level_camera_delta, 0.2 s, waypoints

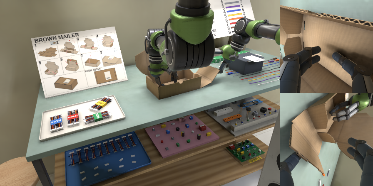R 293 366 927, -88 48 6, -47 -88 3, 93, tips 0 -55 145, 12 55 147, -12 55 147. L 111 413 861, 48 83 28, -72 56 -41, 26, tips 0 22 145, 12 -21 146, -12 -21 147. Base. Camera 443, -4 47 88, 100 8 0

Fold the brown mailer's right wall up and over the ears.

R470513484500489503501t500499500i500500500m500500500 L500508497500499501520t500521503i500500500m500501500 B500500499
